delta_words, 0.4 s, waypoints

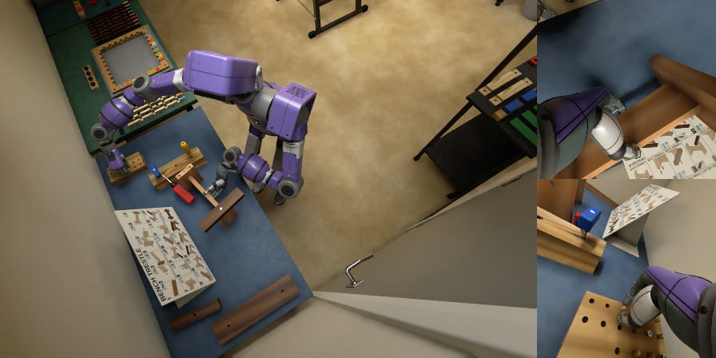R -780 1249 559, 0 100 0, 27 0 -96, 6, tips 15 32 125, 16 62 126, 6 43 74, -10 40 66. L -351 1220 402, -70 1 -72, -2 -100 1, 63, tips 15 -9 124, 21 -87 126, 4 -87 125, -13 -87 122. Base. Camera 2111, -6 93 36, 100 6 0

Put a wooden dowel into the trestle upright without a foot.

R right 0 tipaway 0 close 5t500505499i500495499m500500499r500500498 L up 1 tipaway 0 close 15t504446482i499533494m501519497r500509499 B500500500
